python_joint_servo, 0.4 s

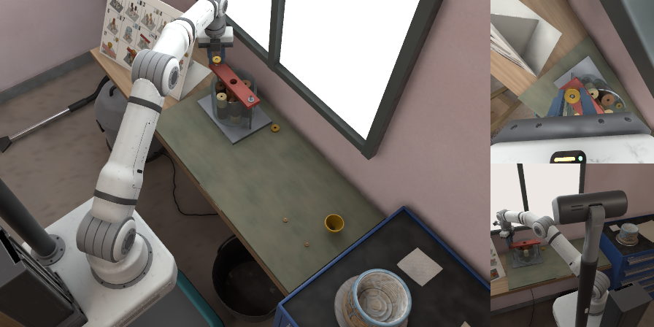R joints -30 54 53 0 74 158, 677 351 195, 0 0 -100, 79 -62 0, 28. Torso joints 529. Base. Camera 8 -555 1285, 36 41 -84, 75 -66 0
arm.servo_j([-0.516, 0.934, 0.921, 0.004, 1.287, 2.752])
arm.gripper.move(0.028)
torso.move(0.529)
base.move(0.000, 0.000, 0.000)

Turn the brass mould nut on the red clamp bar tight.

arm.servo_j([-0.516, 0.935, 0.920, 0.004, 1.287, 2.847])
arm.gripper.move(0.043)
